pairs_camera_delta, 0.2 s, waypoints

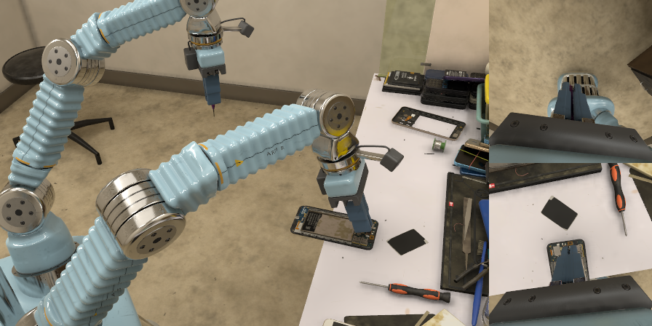R 205 105 917, 36 82 44, -33 56 -76, 2. L -67 -141 1119, 6 78 62, 27 58 -77, 7. Camera 695, -6 -78 -62

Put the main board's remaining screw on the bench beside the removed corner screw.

R: position x=+1 y=-1 z=-1 rotation rx=+0.0 ry=+0.0 rz=+0.0 grip=+25 | L: position x=+0 y=+0 z=+0 rotation rx=-0.1 ry=+0.0 rz=+0.0 grip=-7
